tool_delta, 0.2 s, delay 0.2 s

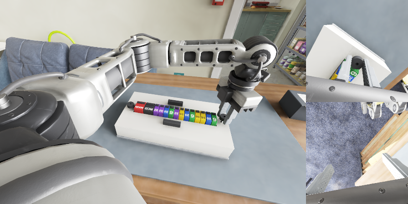R 430 114 -183, 0 100 0, -66 0 75, 110. L 231 320 306, -1 100 -1, 17 0 -99, 25. Base. Head 49 40. Camera 415, 0 64 77, 100 0 0

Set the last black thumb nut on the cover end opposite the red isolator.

R499500500 L500501507500501502486 B500500500 E500500
